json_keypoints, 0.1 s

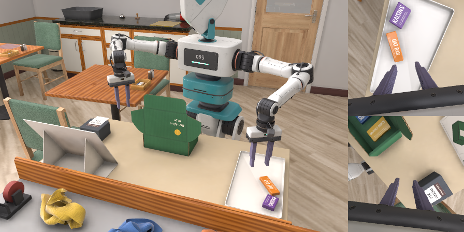R 471 -274 181, 0 0 -100, 84 -54 0, 40. L 469 463 91, 0 -1 -100, 63 -78 0, 54. Base. Camera 1542 728 845, -75 -48 -45, -54 84 -1
{"right": {"points": [471.0, -274.3, 301.3, 445.3, -258.3, 181.3, 495.9, -290.5, 181.2]}, "left": {"points": [470.0, 463.8, 211.0, 492.6, 434.2, 91.1, 446.3, 491.7, 90.9]}, "base": [0.0, 0.0, 0.000]}

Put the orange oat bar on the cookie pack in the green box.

{"right": {"points": [471.2, -274.3, 301.2, 445.4, -258.4, 181.3, 496.0, -290.6, 181.1]}, "left": {"points": [485.7, 509.9, 206.0, 510.9, 482.3, 86.2, 461.2, 536.9, 85.9]}}
